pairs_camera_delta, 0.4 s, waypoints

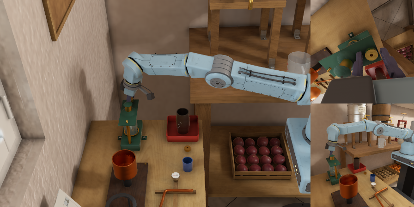R -109 -8 1719, -17 72 67, 31 -61 73, 40. Camera 1224, -6 -78 -62

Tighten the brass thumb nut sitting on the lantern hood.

position x=+15 y=-1 z=+1 rotation rx=+2.6 ry=-32.7 rz=-30.1
